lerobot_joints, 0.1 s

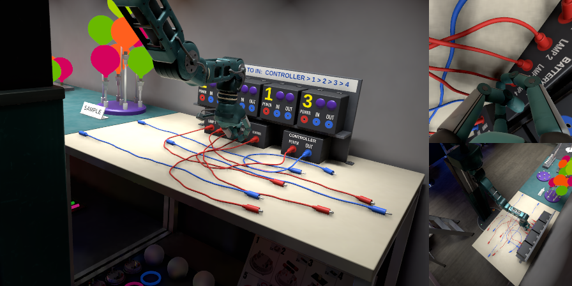R joints -1 38 53 0 -96 3, 652 10 28, 57 -2 -82, 82 -2 57, 15, tips 0 30 107, 8 5 148, -8 4 149. Torso joints 684. Base. Camera -373 -567 367, 80 52 -29, 56 -82 8
{"j1.pos": -1.4, "j2.pos": 37.8, "j3.pos": 52.8, "j4.pos": 0.2, "j5.pos": -95.9, "j6.pos": 3.1, "grip.pos": 10, "thumb_x.pos": 0.0, "thumb_y.pos": 29.8, "thumb_z.pos": 106.7, "index_x.pos": 8.1, "index_y.pos": 4.7, "index_z.pos": 148.4, "middle_x.pos": -7.7, "middle_y.pos": 4.4, "middle_z.pos": 148.5, "t1.pos": 683.8, "forward.pos": 0.0, "left.pos": 0.0, "turn_left.pos": 0.0}

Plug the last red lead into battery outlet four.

{"j1.pos": -1.4, "j2.pos": 37.8, "j3.pos": 52.8, "j4.pos": 0.2, "j5.pos": -95.7, "j6.pos": 3.2, "grip.pos": 21, "thumb_x.pos": 0.0, "thumb_y.pos": 29.7, "thumb_z.pos": 106.7, "index_x.pos": 20.1, "index_y.pos": 11.7, "index_z.pos": 146.4, "middle_x.pos": -19.7, "middle_y.pos": 11.4, "middle_z.pos": 146.5, "t1.pos": 683.9, "forward.pos": 0.0, "left.pos": 0.0, "turn_left.pos": 0.0}
